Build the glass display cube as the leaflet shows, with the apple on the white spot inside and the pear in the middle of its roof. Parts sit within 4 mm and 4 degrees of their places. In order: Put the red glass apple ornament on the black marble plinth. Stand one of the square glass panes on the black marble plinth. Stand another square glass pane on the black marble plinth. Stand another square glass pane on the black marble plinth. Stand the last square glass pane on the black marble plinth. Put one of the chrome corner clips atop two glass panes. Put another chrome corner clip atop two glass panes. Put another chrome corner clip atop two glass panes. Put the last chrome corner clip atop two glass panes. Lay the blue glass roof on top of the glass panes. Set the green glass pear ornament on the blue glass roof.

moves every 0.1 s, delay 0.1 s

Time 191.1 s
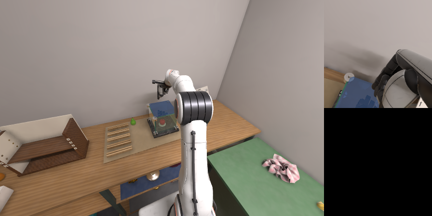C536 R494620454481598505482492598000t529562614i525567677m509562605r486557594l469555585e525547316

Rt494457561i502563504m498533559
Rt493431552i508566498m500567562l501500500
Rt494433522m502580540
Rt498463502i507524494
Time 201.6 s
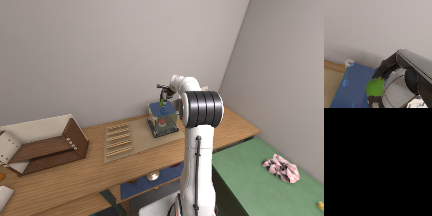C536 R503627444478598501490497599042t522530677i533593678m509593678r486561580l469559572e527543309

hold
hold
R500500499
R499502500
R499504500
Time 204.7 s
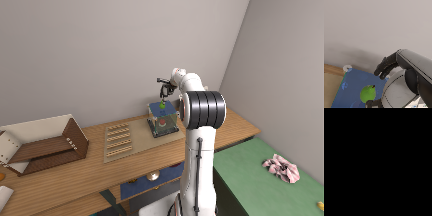C536 R504614443478598501490496599072t522519677i534613678m509613678r486558588l469557581e527542307

R509468476r500500503l500500502
R514479463r500500503l500500502
R516485456r500500503
R515487459r500499502l501499501
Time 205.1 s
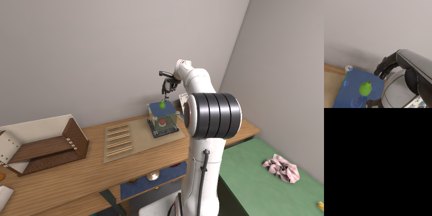C536 R508602432478598502490496599072t522520677i534613678m509613678r486558592l469556584e528538297

R512491467l501499501
R509494475
R506496485
R503498493
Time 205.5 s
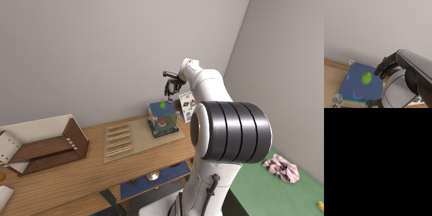C536 R513598419478598502490495599072t522520677i534613678m509613678r486557594l470555585e528535283

R501500498499500499500
hold
R500499499
hold
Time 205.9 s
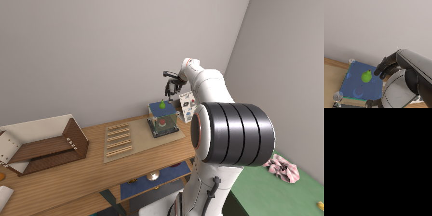C536 R513598418479598502490496599072t522520677i534613678m509613678r486557594l470555585e528535281

hold
hold
hold
hold
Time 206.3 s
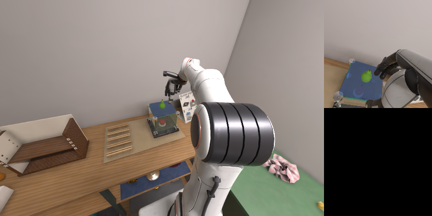C536 R513598418479598501490497599072t522520677i534613678m509613678r486557594l470555585e528535282

hold
hold
hold
hold
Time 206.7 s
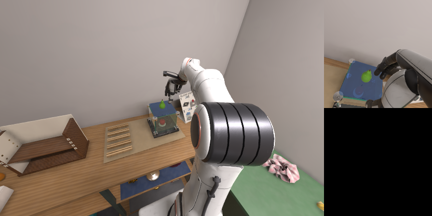C536 R513598418479598501490497599072t522520677i534613678m509613678r486557594l470555585e528535282

done
